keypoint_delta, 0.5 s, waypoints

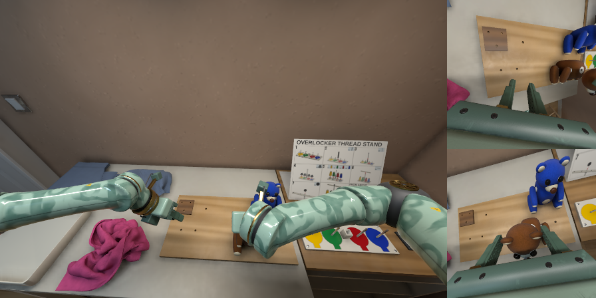R 79 460 231, 2 86 50, 100 -1 -4, 78. L -160 493 256, 39 90 16, 89 -33 -32, 25. Base. Camera 657, 0 62 79, 100 0 0

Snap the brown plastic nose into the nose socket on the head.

R525512518513499503489499503 L500500500
